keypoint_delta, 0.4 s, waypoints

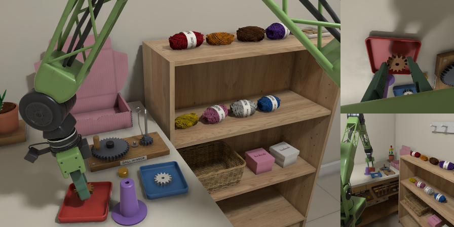R -212 493 574, 15 99 6, -36 0 93, 46. Base. Camera 531, 0 45 89, 100 1 0

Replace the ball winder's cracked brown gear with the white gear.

R500506500496500509504500491
